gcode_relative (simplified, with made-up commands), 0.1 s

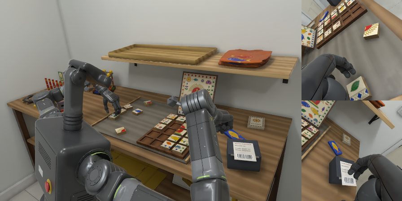R 449 -321 1010, 17 3 -99, 97 17 17, 54, tips 15 12 124, 24 81 126, 6 82 125, -10 40 66, -22 39 59. L 441 407 853, -1 0 -100, -36 93 0, 54, tips 15 -12 124, 24 -81 125, 7 -81 126, -10 -40 66, -21 -39 59. Base. Camera -107 -731 1450, 54 74 -40, 78 -62 -9

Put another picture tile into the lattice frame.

T1 G91 G1 X0.0 Y0.0 Z0.0 A0.0 B0.0 C0.0 S53.8
T2 G91 G1 X0.0 Y0.0 Z0.0 A0.0 B0.0 C0.0 S54.3
